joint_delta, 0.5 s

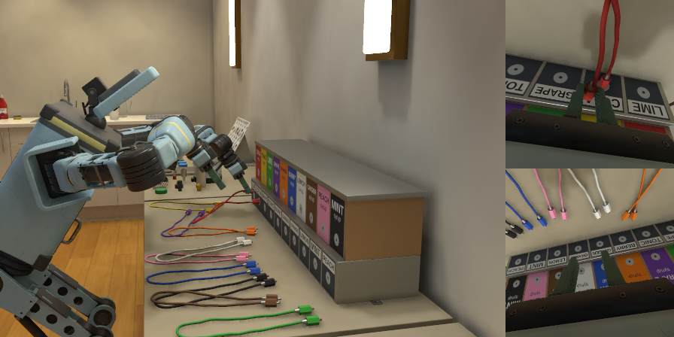R joints 136 55 -83 127 -107 88 -109, 522 -226 222, 58 0 -82, 0 100 0, 38. L joints 129 32 -99 85 71 -66 56, 691 170 104, 51 -3 -86, 6 100 0, 19. Torso joints 310. Base. Camera 296 -1735 557, 21 96 -19, 98 -21 -1

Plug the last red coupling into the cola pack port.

R498500499500498499500500 L542611538498566457379481 T501 B500500500
